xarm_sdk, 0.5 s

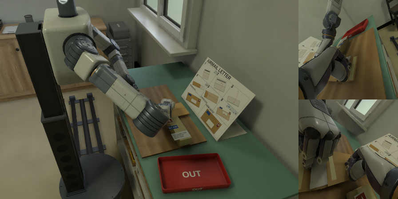R 471 -107 38, 18 30 -94, 47 81 35, 0, tips 21 44 80, 17 49 125, 6 44 75, -10 40 66, -22 39 60. L 353 -102 30, 15 -34 -93, -39 84 -37, 0, tips 21 -44 80, 17 -52 126, 7 -44 74, -10 -40 66, -23 -38 59. Base. Camera 58 -1005 854, 27 76 -60, 95 -32 2
right.set_servo_cartesian([470.7, -106.9, 37.7, 159.6, 0.0, 149.7])
right.set_gripper_position(0)
right.move_thumb(21.1, 44.0, 80.5)
right.move_index(17.0, 48.6, 124.8)
right.move_middle(5.9, 43.8, 74.7)
right.move_ring(-10.1, 40.1, 65.8)
right.move_little(-21.9, 38.7, 59.8)
left.set_servo_cartesian([353.4, -102.4, 29.8, -158.0, -0.2, -155.2])
left.set_gripper_position(0)
left.move_thumb(21.1, -43.9, 80.2)
left.move_index(16.6, -51.7, 125.6)
left.move_middle(6.5, -43.8, 74.2)
left.move_ring(-9.8, -40.0, 66.0)
left.move_little(-22.6, -38.4, 59.3)
base.move(0.0, 0.0, 0.0)

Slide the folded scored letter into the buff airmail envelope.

right.set_servo_cartesian([506.0, -107.1, 52.5, 160.2, -0.1, 149.7])
right.move_thumb(21.2, 44.1, 79.9)
right.move_index(17.7, 46.6, 124.4)
right.move_middle(5.9, 43.8, 74.8)
right.move_ring(-10.1, 40.1, 65.7)
right.move_little(-21.8, 38.8, 59.7)
left.set_servo_cartesian([349.9, -102.4, 29.4, -158.0, -0.2, -155.2])
left.move_thumb(21.1, -44.1, 80.0)
left.move_index(17.3, -48.2, 125.1)
left.move_middle(6.5, -43.8, 74.1)
left.move_ring(-9.9, -40.0, 65.9)
left.move_little(-22.6, -38.4, 59.2)
base.move(0.0, -0.1, 0.0)
